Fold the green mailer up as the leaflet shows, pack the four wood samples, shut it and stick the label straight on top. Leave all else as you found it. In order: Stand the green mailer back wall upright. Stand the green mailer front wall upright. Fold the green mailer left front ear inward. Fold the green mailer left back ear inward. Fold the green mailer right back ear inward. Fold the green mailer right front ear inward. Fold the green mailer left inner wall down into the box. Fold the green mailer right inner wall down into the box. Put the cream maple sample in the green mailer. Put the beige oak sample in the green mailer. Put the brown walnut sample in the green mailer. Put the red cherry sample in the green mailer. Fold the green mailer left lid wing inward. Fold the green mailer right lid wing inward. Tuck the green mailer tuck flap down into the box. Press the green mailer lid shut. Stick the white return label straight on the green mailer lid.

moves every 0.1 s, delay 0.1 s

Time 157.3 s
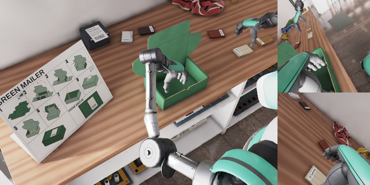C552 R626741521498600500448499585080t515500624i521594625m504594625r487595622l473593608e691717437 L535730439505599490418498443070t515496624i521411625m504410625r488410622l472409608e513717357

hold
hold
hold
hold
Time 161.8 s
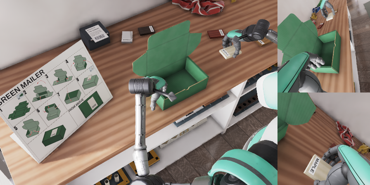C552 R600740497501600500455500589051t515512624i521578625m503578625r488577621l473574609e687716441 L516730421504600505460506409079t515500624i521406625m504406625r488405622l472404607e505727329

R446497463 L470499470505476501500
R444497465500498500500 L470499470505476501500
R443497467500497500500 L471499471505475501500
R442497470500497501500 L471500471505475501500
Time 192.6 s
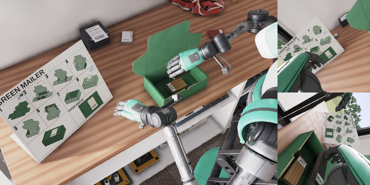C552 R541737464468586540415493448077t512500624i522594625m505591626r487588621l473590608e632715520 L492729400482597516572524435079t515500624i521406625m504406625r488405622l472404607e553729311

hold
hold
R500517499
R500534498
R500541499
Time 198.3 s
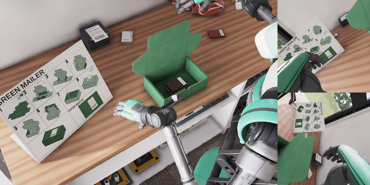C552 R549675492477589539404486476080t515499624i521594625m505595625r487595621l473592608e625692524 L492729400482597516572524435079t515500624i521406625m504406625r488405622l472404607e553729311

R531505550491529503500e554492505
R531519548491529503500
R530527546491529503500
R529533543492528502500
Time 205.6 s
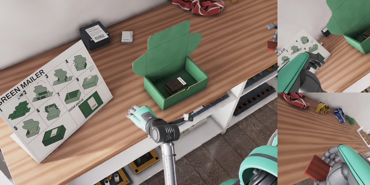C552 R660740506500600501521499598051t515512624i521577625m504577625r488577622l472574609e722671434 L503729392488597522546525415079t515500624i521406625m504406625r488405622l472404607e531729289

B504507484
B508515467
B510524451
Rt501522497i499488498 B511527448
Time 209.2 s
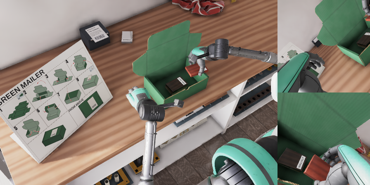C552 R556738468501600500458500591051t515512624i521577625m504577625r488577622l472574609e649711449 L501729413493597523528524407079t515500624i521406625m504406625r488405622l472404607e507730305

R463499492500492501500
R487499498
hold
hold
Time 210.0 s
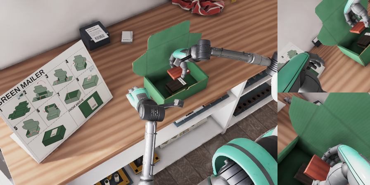C552 R539737465500600500447500585051t515512624i521577625m504577625r488577622l472574609e636710446 L501729413493597523528524407079t515500624i521406625m504406625r488405622l472404607e507730305

R501536501
R501531500
R500521500
R500513500
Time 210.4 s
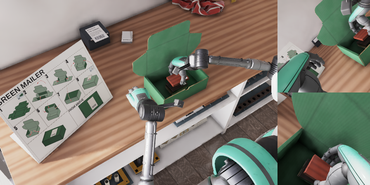C552 R539751465500600500447500585051t515512624i521577625m504577625r488577622l472574609e638715445 L501729413493597523528524407079t515500624i521406625m504406625r488405622l472404607e507730305

R500509500
R500509500t501516499i500491499m501495500r500497499
R500506500t500506500i500497500m500498500r500499500
Rt500499500i500501500m500501500r500501500l500501500
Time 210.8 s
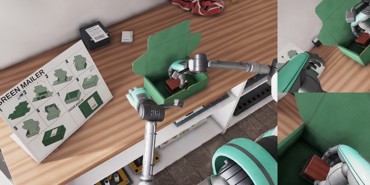C552 R539756465500600500447500585051t515511624i521577625m504577625r488577622l472574609e638717444 L501729413493597523528524407079t515500624i521406625m504406625r488405622l472404607e507729305

Rt500499500i500502500m500502500r500502500l500502500
Rt500499500i500502500m500502500r500503500l500503500
Rt500498500i500502500m500503500r500503500l500503500
Rt500495500i500506500m500506500r500507500l500507500
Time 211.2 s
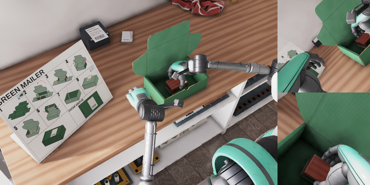C552 R539756465500600500447500585055t515509624i521580626m504579625r488579622l473575609e638717444 L501729413493597523528524407079t515500624i521406625m504406625r488405622l472404607e507729305

Rt500497500i500506500m500506500r500507500l500512500
Rt500499500l500508500
Rt500501500m500502500
R500498500l500501500
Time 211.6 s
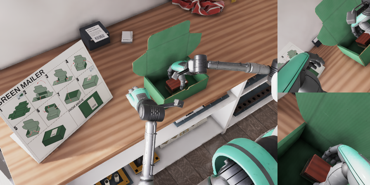C552 R539756465500600500447500585065t515506624i521586626m504585625r487586622l472587609e638717444 L501729413493597523528524407079t515500624i521406625m504406625r488405622l472404607e507729305

R500493500t500501500l500503500
R500485500t500498500i500503500m500503500r500503500l500504500
R501477499l500503499
R501471499i500503500m500503500
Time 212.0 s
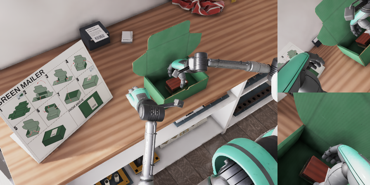C552 R539752465500600500448500585066t515506624i521587626m504587625r487588622l472590609e638716444 L501729413493597523528524407079t515500624i521406625m504406625r488405622l472404607e507729305

R500465500r500501500
R500464500e495482505
R500475500
hold
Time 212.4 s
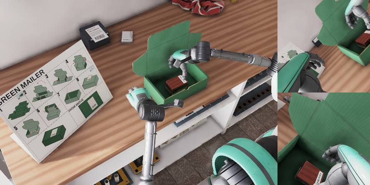C552 R539738465499600500448500585070t515505624i521589626m504589625r487589622l473588610e637711446 L501729413493597523528524407079t515500624i521406625m504406625r488405622l472404607e507729305

hold
hold
R500498500 L500499500
R500492499e496506493 L500493499e499492499
R500484499501500500500e492508485 L501484499e498481497
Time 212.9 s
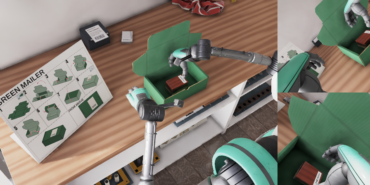C552 R540737465500600500448500585070t515505624i521589626m504589625r487589622l473588610e636709446 L501729413493597523528524407079t515500624i521406625m504406625r488405622l472404607e508729305

R500478499e491503480 L501477499e498473496
R501477500e491498479 L500476499e499472496
R501481500e492497479 L500480500e500473496
R500490500e492502480 L500488501e500480496
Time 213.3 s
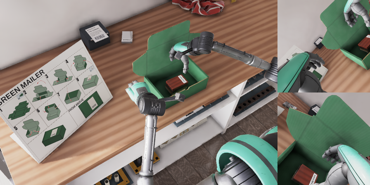C552 R539727465499600501447499585070t515505624i521589626m504589625r487589622l473588610e633711439 L501719412493597523528525407079t515500624i521406625m504406625r488405622l472404607e507719304

R500499501499500499500e492508484 Le500490497
Re495508492 L500502501
R500500500500500500500
hold
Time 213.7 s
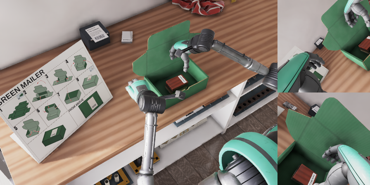C552 R540726465500600499447501585070t515505624i521589626m504589625r487590622l473588610e630712433 L501718413493597523528524407079t515500624i521406625m504406625r488405622l472404607e507714302

R500498500
R507498503500501502500t500504500i500497500m500496500r500496500l499499500e509500505 L497498505t500494500i500504500m500504500r500503500l500501501
R528496513498502507500t500510500i500491500m500490500r500491500l499494500e534504513 L487498524501500499500t500489500i500510500m500510500r500509500l500506502
R548495524495504512500t500512500i500489500m500488500r500488500l499492499e555512512 L479498542501499498500t500486500i500512500m500513500r500511500l500510503
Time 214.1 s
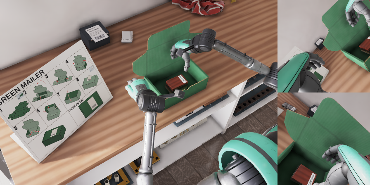C552 R542725466498600500448499586066t515507624i521588626m504587625r487587622l473586610e631712434 L500718415493597523528525407074t515498624i521408625m504408625r488407622l473405607e506714303

R558495531493505516500t500511500i500489500m500489500r500489500 L476497550501498496500t500487500i500512500m500512500r500511500l500512501
R558495532493505517500t500503500i500499500m500499500r500495500 L476497551502497494500t500499500i500503500m500504500l499506500
R555493533492506519500t500498500i500499500m500499500r500499500 L477497549505496490500t501492500i500504500m500501500r500507500l499506499
R551492534491507521500t500502500i500497500m500498500r500499500l500498500 L477497546507494486500t500499500i500503500m500502500r500502500l499497499
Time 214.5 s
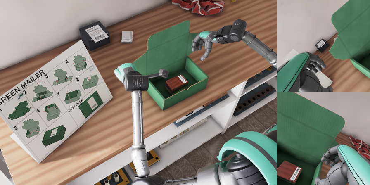C552 R564723479474596491455496589046t515517624i521578626m504577625r487576622l472579609e655719436 L490717436500597525532524408051t515486624i521420625m504420625r488419622l473419610e505715323

R544492536491508523500t500507499i500494499 L480498542509492480500t500497500i500505500m500504500r500505500l500502500
R535492537491508524500t500501500i500499500m500499500 L485498536510490476500t500498500i500504500m500504500l500503500
R523493535491508523500t500501500i501500500m500499500 L490498526511489473500t500496500m499500500
R511494530492507521500i500501500 L496499515512488472500t501484498i500508499m500503500
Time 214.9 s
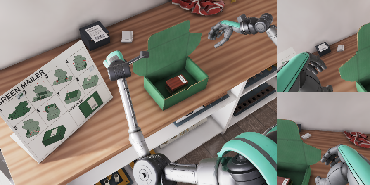C552 R580719494442580484467495594040t515520624i521574625m504575625r487575622l472577609e672724431 L484715453525589538550521416043t515482624i521425625m504424625r488425622l472422610e508715341

R499495524492506519500 L500500506512488471500t500499500i500501500m500502500
R492496520493506518500 L504501499512488471500i500499500
R486496518494506516500 L508501495512488472500
R485497515495505513500 L509501493510490475500
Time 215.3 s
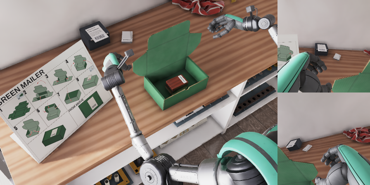C552 R578717504421558482477499597040t515519624i521575625m504574625r487575622l472577609e669727428 L485714456550564558570509429038t515478624i521427625m504426625r488425622l472423610e513720342

R491497508497503507500 L505500495505494485500
Lt500501500
L501499500500500500500
L501500500
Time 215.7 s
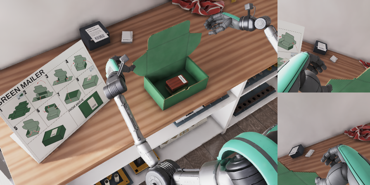C552 R575715507415550483480501598040t515519624i521575625m504574625r487575622l472577609e664728428 L487714455556550566576500435040t515480624i521426625m504426625r488425622l472423610e518726340

hold
R499500500
R491505498 L504505506500501500500
R481510496501500501500 L510511515
R475514495 L514515520500501500500
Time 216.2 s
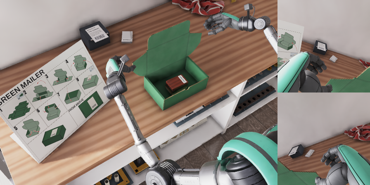C552 R574716507415551483480500598040t515519624i521575625m504574625r487575622l472577609e664728428 L488715456557550565576500435040t515481624i521426625m504426625r488425622l472423610e518726340

R475515495 L516514520
R483510497 L511510513
L505504505
R499499499
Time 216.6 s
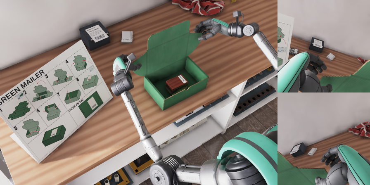C552 R564722505415550483480500598040t515519624i521575625m504574625r487575622l472577609e658729426 L494720463557550565575500434040t515481624i521426625m504426625r488425622l472423610e521727344

Rt500501500m500499500r500498500l500498500 Lt500499500i500501500r500502500
Rt500505500i500496500m500495500r500494500l500494500 Lt500495500i500505500m500504500r500506500l500504500
hold
Rt500504500i500496500m500495500r500494500l500494500 Lt500496500i500505500m500504500r500506500l500504500
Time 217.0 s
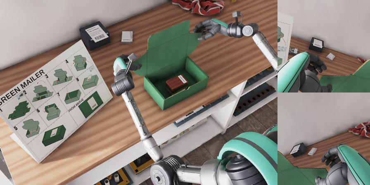C552 R564722505415550483480499598038t515521624i521574625m504572625r487573622l472575609e658729426 L494721463557550565575500434038t515479624i521427625m504427625r488427622l472424610e522727345

Rt500504500i500496500m500495500r500494500l500495500 Lt500497500i500505500m500504500r500506500l500504500
Rt500504500i500496500m500495500r500494500l500495500 Lt500497500i500505500m500504500r500506500l500505500
Rt500504500i500496500m500495500r500494500l500495500 Lt500496500i500505500m500504500r500506500l500505500
Rt500504500i500496500m500495500r500494500l500495500 Lt500496500i500505500m500504500r500506500l500505500
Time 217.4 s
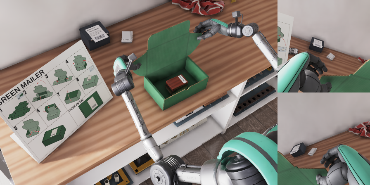C552 R564722505415550483480499598026t515526624i521568625m504566625r487565622l472567609e658729426 L494721463557550565575500434027t515475624i521434625m504432625r488435622l472429610e522727344

Rt500504500i500496500m500495500r500494500l500495500 Lt500496500i500505500m500504500r500506500l500506500
Rt500505500i500496500m500495500r500494500l500495500 Lt500496500i500505500m500504500r500506500l500506500
Rt500505500i500496500m500495500r500494500l500495500 Lt500496500i500505500m500504500r500506500l500506500
Rt499500500i500496500m500495500r500494500l500495500 Lt500496500i500505500m500504500r500506499l500506500
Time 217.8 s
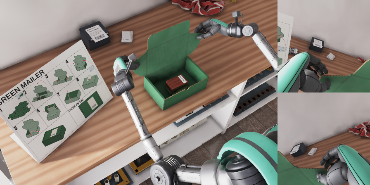C552 R564722505415550483480499598016t515530625i521563625m504560625r487558622l472561609e658729426 L494721463557550565575500434017t515470624i521440625m504437625r488443622l472436610e522727344

Rt500499500i500496500m500495500r500495500l500495500 Lt500496500i500505500m500504500l500506500
Ri500495500m500495500l500495500 Lt500495500i500506500m500504500r500501500l500506500
Ri500495500m500495500 Lt500501500i500505500m500504500l500505500
Ri500495500 Lt500501500m500504501
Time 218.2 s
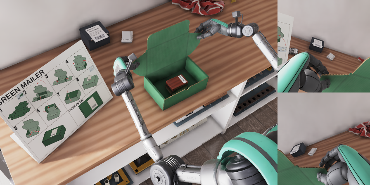C552 R564722505415550483480499598010t515531625i521558625m504554626r487551622l472555609e658729426 L494721463557550565575500434008t515467625i521446626m504442625r488447622l472444610e522727344

Ri500495500 Lm500504500r500501499
Ri500495500 Lm500505500
Rt501514496i500495498m500497498 Lt501487497i500506498m500502499r500502499
Rt503529489i499488494m501493496 Lt503473490i499515494m500505497r500503499l500504500
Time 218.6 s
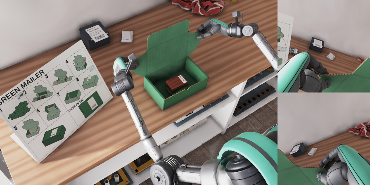C552 R564722505415550483480499598006t515530625i521552626m504550626r487551622l472553609e658729426 L494721463557550565575500434005t515468625i521449626m504447625r488447622l472447610e522727344

Rt505540480i499483490m501489494r501494497l500496500 Lt505461481i498521490m500507495r501505498
Ri499484491m501487493r501492496 L500499500t505463480i496522489m500508495r501506497
Rt505535482 Lt504461479i493522488m501508496
Ri500483491 Li496524487r500504498
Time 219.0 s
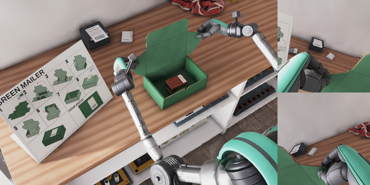C552 R564722505415550483480499598000t515537623i520549624m504550625r487551622l472550609e658729426 L494721463557550565575500434000t516463624i522451625m504449624r488448621l472451610e522727345

Rt504535482 Lt505463480m501508496
hold
hold
R503501494499508499500 L505500495500492501500
R504502485499517499500 L513501488500482501500
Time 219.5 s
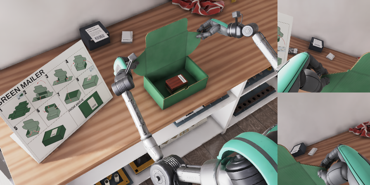C552 R564722505415550483480499598000t516537623i519549624m506549625r487550621l472549609e658729426 L494721464557550565575500434000t515462624i521451625m505450624r487449621l472451610e522727345

R505502478500522500500 L520502484500476500500
R504503476500524500500e492523466 L522503485500474500500
R502504477499525500500e493518471 L522504487500473500500e540523495
R502504478499525500500m499487492e495512477 L522504488500473500500e533516495
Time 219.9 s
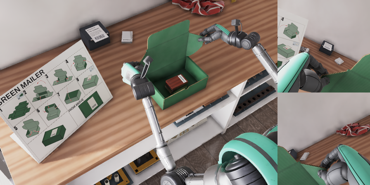C552 R566722498414550508508499600000t516537623i519549624m506549625r487550621l472549609e657738415 L499721458534550579592501460000t515462624i521451625m505450624r487448621l472451610e532737339

R500505477499523500500e494507483 L523504489499475500500e523509497
R496505475498522499500e492504490 L525504492499477500500e514505501
R492506475498520499500e488501496 L527505496498480499500e510502507
R488506476498517498500e485499499 L529506499498484499500e508500511
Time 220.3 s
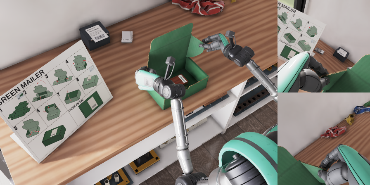C552 R566723490421550536541499591000t516537624i519549623m506549625r487550621l472549609e655741407 L507722453503550586600501496000t515462624i521451625m505449624r487448621l472451610e543742337

R489508477498512498500e488498501 L528508500497488500500e504499509
R492512478497508497500i500483491m500486492r501499500e495498504 L525511498496492500500i496526486m500507497e498498506
R497516479496504496500e504498506 L521515495495497499500i496525487e492498499
R501519482495499495500t501534482m500486492r500500501e510499504 L516519492493501498500e492500492
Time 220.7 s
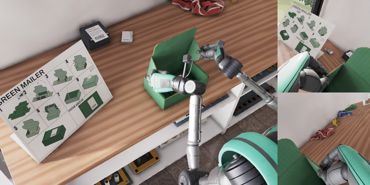C552 R564726481432553550559499581000t518538624i519551624m505549625r488545619l472549609e651741408 L516725451486553584599501516000t517462624i522449626m505451624r488452619l472451610e544741340

R504522485495496494500 L512522490492504498500e495501488
R505524487494494493500e511504492 L510524490491507498500
R506525491492492491500t499533483i499479490r500498499e509504492 L507525491489508498500
R506525495492492490500 L503525493487508497500t501464480i496528485m500505497
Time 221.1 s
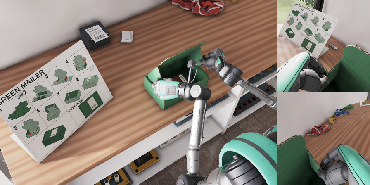C552 R566734475436561546558498582000t519538623i520552625m505549625r488545620l472549609e656741407 L521732446488561579599501514000t518462624i522448626m504451624r488452619l472451610e542742336

R505519497494494492500 L501519496489507498500
hold
L500505500i496530484m501503498
Rt498534482i499480490m500488493
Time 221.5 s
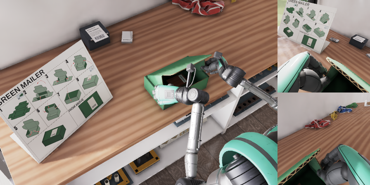C552 R569740473439569538552498586000t518537624i521551625m505548625r488543619l472549609e659742406 L522739444494570571600501507000t518462624i521448626m504452623r488452619l472451610e540742333

Rt498533482i499483491m500489493 Lt500467484i497525488
R498503500t496526488i499487494m500491495r500501501 Lt499484494i498513495m500501499
R499502500t494518493i500491496m500493496 L500501501499501499500t499500500i499500500m499500500
R499500500500500500500t493513495i501493497m499494497r500502501 L500500500t500501500i500499500m500499500r500499500l500499500
R500499500t493510496i501494498m500495497 L500499500500500500500t500499499
